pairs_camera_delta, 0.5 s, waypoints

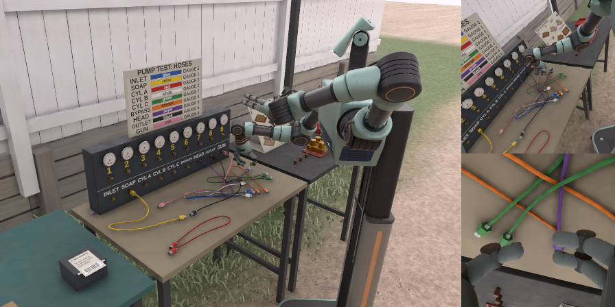R 91 63 2068, 24 83 51, -86 -7 51, 29, tips 0 -24 129, 12 22 130, -12 22 131. L 142 -142 1350, -3 -8 100, 90 44 6, 126, tips 0 102 126, 12 -103 129, -12 -103 129. Base. Camera 981, 3 -91 -42

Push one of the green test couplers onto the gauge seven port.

R: position x=+72 y=+4 z=+9 rotation rx=-4.5 ry=+34.0 rz=+11.9 grip=-1 thumb thumb_x=+0 thumb_y=+0 thumb_z=+0 index index_x=+0 index_y=+0 index_z=+0 middle middle_x=+0 middle_y=+0 middle_z=+0 | L: position x=+0 y=+0 z=+0 thumb thumb_x=+0 thumb_y=+0 thumb_z=+0 index index_x=+0 index_y=+0 index_z=+0 middle middle_x=+0 middle_y=+0 middle_z=+0 | base forward=+0 left=+0 turn_left=+0.0
